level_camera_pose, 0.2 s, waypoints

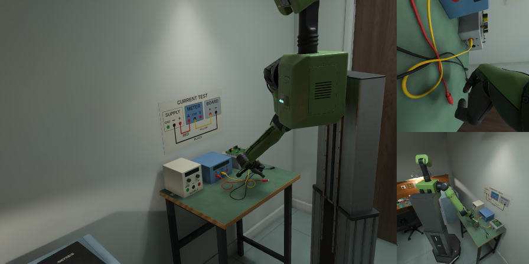R 307 759 1554, 70 71 6, -5 -4 100, 8, tips 18 31 106, 18 63 108, 7 44 74, -10 40 66. Base. Camera 801, -2 29 96, 100 8 0
R577690638570571506495496600008t500500500i500500500m500500500r500500500 B500500500

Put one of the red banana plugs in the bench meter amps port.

R579697639569572507494496600008t501500500
